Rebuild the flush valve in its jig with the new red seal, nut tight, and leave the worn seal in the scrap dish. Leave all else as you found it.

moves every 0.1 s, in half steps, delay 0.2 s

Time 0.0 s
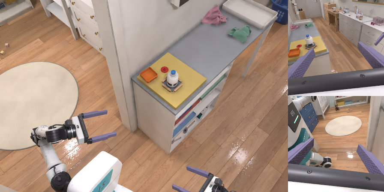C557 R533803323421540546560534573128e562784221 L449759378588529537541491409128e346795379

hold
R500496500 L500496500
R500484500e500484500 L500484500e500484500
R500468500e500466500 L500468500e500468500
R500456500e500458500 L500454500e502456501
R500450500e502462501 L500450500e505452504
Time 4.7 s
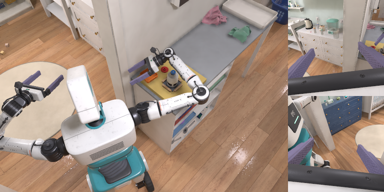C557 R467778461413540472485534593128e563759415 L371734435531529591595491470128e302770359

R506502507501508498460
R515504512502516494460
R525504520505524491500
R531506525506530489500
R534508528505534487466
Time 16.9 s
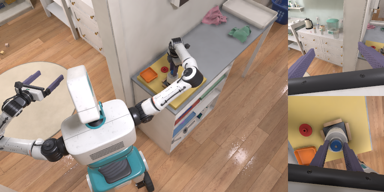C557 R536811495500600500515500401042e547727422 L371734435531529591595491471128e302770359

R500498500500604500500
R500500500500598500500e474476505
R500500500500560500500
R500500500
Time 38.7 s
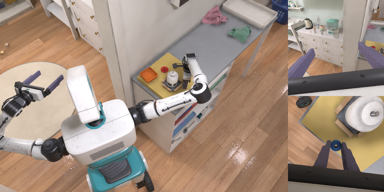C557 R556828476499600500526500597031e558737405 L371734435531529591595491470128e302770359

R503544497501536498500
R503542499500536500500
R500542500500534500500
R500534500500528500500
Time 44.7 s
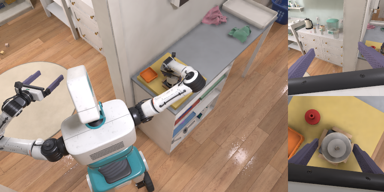C557 R537827496515594532590500456102e550727414 L371734435531529591595491471128e302770359

hold
hold
R500500500500500500460
R500500500500500500490
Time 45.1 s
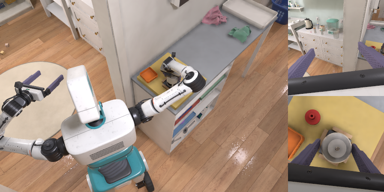C557 R537827496515594532590500456075e550727413 L371734435531529591595491471128e302770359

R500500500500500500490
R500486500500500500490
R500462500
R500432500
R500406500
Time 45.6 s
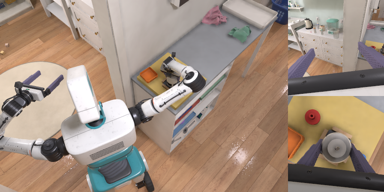C557 R537823496515594532590500456075e550725412 L371734435531529591595491471128e302770359

R500394500
R500392500e500494472
R501400503e508508484
R503416503e503502493
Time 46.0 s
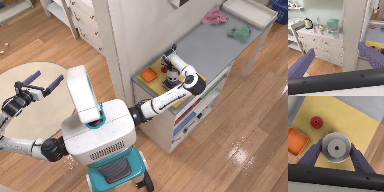C557 R537804496516593532590500456075e549722404 L371734435531529591595491471128e302770359

R515444516e497498507
R533474538500502500500e500504528
R549508557
R561538565
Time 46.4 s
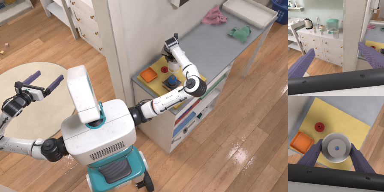C557 R539788498515594532590500456075e549723406 L371734435531529591595491471128e302770359

R559560565501502498500
R551576557
R544588548
R535596539503502499500
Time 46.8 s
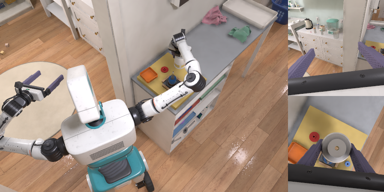C557 R551797512515594530589500454075e552731419 L371734435531529591595491471128e302770358

R524600526
R513600516
R506586507
R501560503
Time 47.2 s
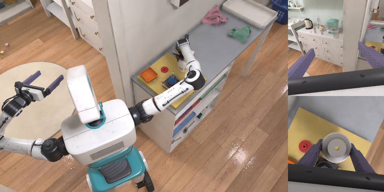C557 R558818519516594531589500453075e554741426 L371734435531529591595491471128e302770358

R498534499
R498512499
hold
R500500500500502500500
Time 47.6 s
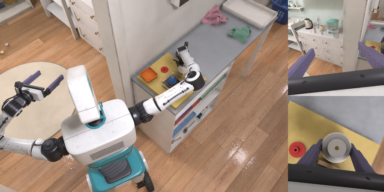C557 R558830520516594531589500454075e555744428 L371734435531529591595491471128e302770359

hold
R500500500500500500500
R500500500500500500517
R500500500500500500500
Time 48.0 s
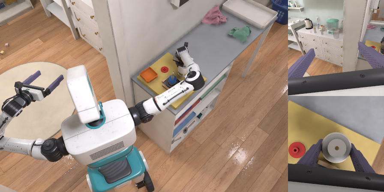C557 R558830520516594531588500453075e555744428 L371734435531529591595491471128e302770359

hold
hold
R498486499
R498462499
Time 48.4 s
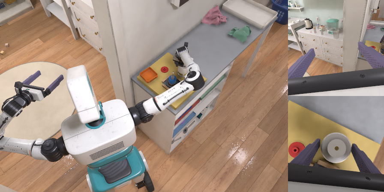C557 R558830520517594531588500453092e555744428 L371734435531529591595491471128e302770359

R500434500
R502410501
R491404490
R476412474500498500500
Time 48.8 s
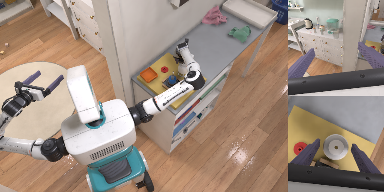C557 R558817520517593531588500453092e554739425 L371734435531529591595491471128e302770359

R457428454
R443448436497498501500
R434470426497498501500
R431490423
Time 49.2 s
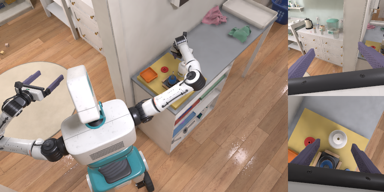C557 R550800511516593532589500454092e552729416 L371734435531529591595491471128e302770359

R442510433497498501500
R461528456
R479530477
R490518492
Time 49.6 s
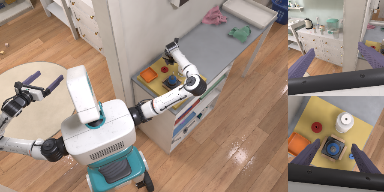C557 R538801497516594532589500455092e550724406 L371734435531529591595491471128e302770359

hold
R500500500
hold
R500514500500500500460
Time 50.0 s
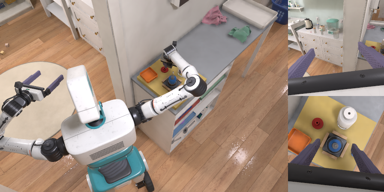C557 R536803496515594531589500455092e550724405 L371734435531529591595491471128e302770359

R500536500500500500460
R500562500500500500460
R502582501
R500578500
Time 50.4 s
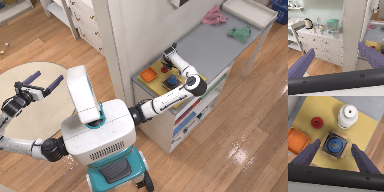C557 R537814496516594531589500455086e551725408 L371734435531529591595491471128e302770358

R500556500500500500473
R499532497
hold
R500502500
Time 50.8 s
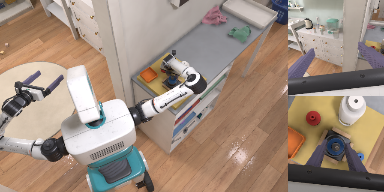C557 R536824496515594531589500455052e552728412 L371734435531529591595491471128e302770358

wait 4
R500500500500500500460
R500500500500500500460
R500500500500500500460
hold
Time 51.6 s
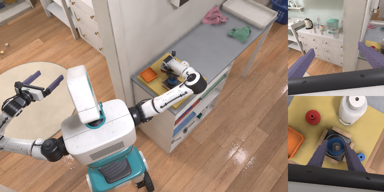C557 R537824496515594531589500455048e552728412 L371734435531529591595491471128e302770358

R500500500500500500473
hold
R500486500
R500464500
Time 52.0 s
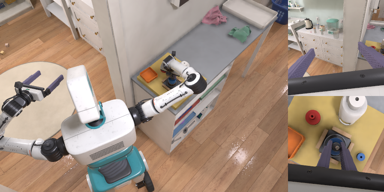C557 R537824496515594531589500455023e552728412 L371734435531529591595491471128e302770359

R500436500
R500412500
R500398500
R500396500
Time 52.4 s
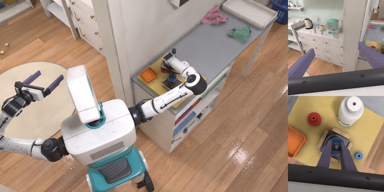C557 R537814496516594531589500455023e551725407 L371734435531529591595491471128e302770359

R504408501
R510430502
R529462502500502500500
R558494505500504500500
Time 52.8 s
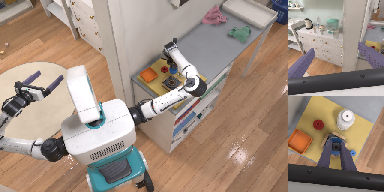C557 R537793496515594531589500455023e549722403 L371734435531529591595491471128e302770359

R579524506500506500500
R586546509500506500500
R585562508501506498500
R577574505501506498500
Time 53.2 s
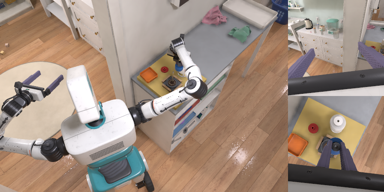C557 R551794497516594530588501453023e552726403 L371734435531529591595491470128e302770358

R567582504501506498500
R556590504501506498500
R542594503501506498500
R525594503501506498500
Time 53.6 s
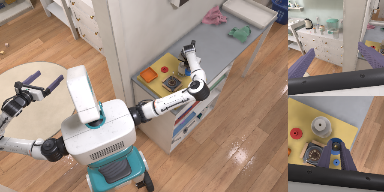C557 R567810498517594529586500449023e556733405 L371734435531529591595491470128e302770358

R513580500
R504558500500502500500
R500532500
R498512499
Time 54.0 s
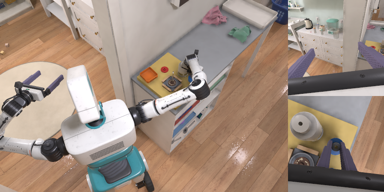C557 R572829499519594529584500446023e558737410 L371734435531529591595491470128e302770358

hold
hold
hold
R500500500
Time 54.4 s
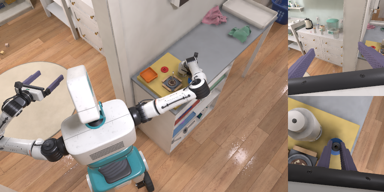C557 R572832498519594529584500446023e558738410 L371734435531529591595491471128e302770358

R500500500500500500519
hold
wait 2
R500496500
R500476500
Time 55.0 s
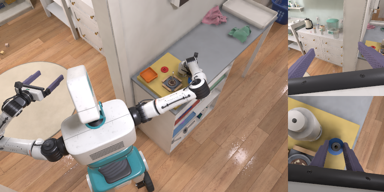C557 R572832498519594529584500446042e558738410 L371734435531529591595491471128e302770359

R498450499
R491424501500498500500
R479410499500496500500
R458412497499494502500e491480478
